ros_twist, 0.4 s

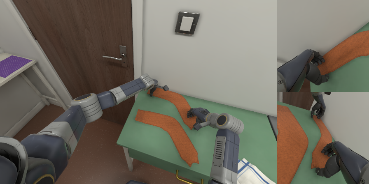R 510 -215 816, 5 3 -100, 92 38 6, 55, tips 15 12 124, 21 82 125, 4 82 125, -12 82 122, -28 84 109. L 692 28 816, 7 -1 -100, -98 18 -7, 43, tips 14 -17 124, 21 -75 125, 4 -76 125, -12 -76 122, -28 -78 109. Base. Camera 110 15 1455, 65 13 -75, 19 -98 0

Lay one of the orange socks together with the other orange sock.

right_twist: {linear: {x: 0.007, y: 0.003, z: 0.000}, angular: {x: 0.00, y: 0.00, z: 0.00}}
right_gripper: {position: 0.040}
right_thumb: {thumb_x: 0.000, thumb_y: 0.004, thumb_z: 0.000}
right_index: {index_x: 0.000, index_y: -0.013, index_z: 0.000}
right_middle: {middle_x: 0.000, middle_y: -0.013, middle_z: 0.000}
right_ring: {ring_x: 0.000, ring_y: -0.013, ring_z: 0.000}
right_little: {little_x: 0.000, little_y: -0.014, little_z: 0.000}
left_twist: {linear: {x: 0.002, y: 0.000, z: 0.000}, angular: {x: 0.00, y: 0.00, z: 0.00}}
left_gripper: {position: 0.030}
left_thumb: {thumb_x: -0.002, thumb_y: -0.006, thumb_z: 0.000}
left_index: {index_x: 0.000, index_y: 0.013, index_z: 0.000}
left_middle: {middle_x: 0.000, middle_y: 0.009, middle_z: 0.000}
left_ring: {ring_x: 0.000, ring_y: 0.014, ring_z: 0.000}
left_little: {little_x: 0.002, little_y: 0.011, little_z: 0.000}
cmd_vel: {linear: {x: 0.000, y: 0.000}, angular: {z: 0.000}}
